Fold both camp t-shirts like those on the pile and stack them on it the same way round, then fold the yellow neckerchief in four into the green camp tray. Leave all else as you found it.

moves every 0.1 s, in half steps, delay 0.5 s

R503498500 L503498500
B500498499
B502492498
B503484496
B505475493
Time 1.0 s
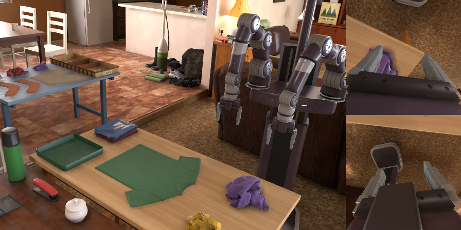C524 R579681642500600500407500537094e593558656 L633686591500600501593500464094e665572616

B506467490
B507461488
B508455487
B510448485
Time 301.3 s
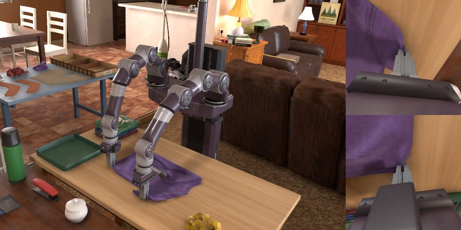C524 R433727601499600499441499419006e452614637 L480727540499600499441499419003e514627583

R508486511497500502500 L525468529498500501500
R510488513 L524472532
R510490513498500501500 L524478532
R510490513 L526482531500500500500
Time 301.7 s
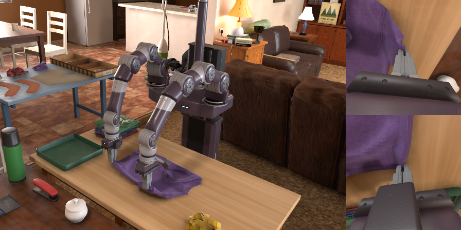C524 R434724603498600497441497419006e453609638 L482717544498600498441497419003e515614585

R510492513498500501500 L527484532
R508492514 L528484534
R509494516498500501500 L528486534500500500500
R511494514 L529488535498500501500
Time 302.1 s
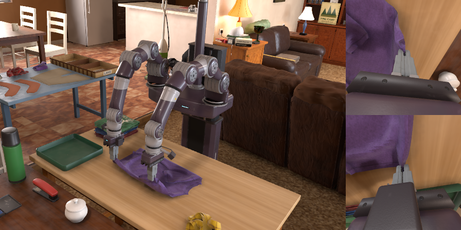C524 R436721605496600495441494419006e455605640 L488710551498600497441496419003e518601590

R511496514498500501500 L529492535
R511496514497500502500 L528496534
R511498514 L527500535500500500500
R511500514498498501500 L528504537498500501500
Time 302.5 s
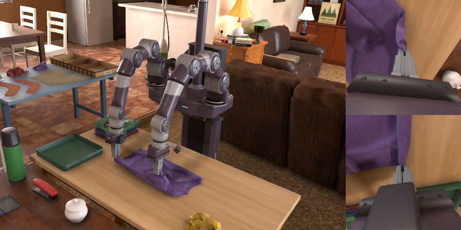C524 R437720607496600494441493420006e456603641 L493707557497600496441495419003e521595592

R511500514 L529506535
R511500514498500501500 L529506535
R509502516497502502500 L528508534498500501500
R508502514 L528510534
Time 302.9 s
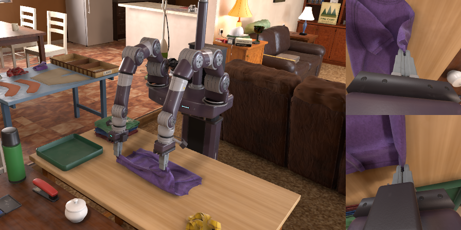C524 R440719611494600493441491420006e457600643 L500706565496600495441494419003e524589597

R510502513498500501500 L527514532
R511506514498498501500 L526518531
R510508513 L524524532498500501500
R508508511496500501500 L523526530
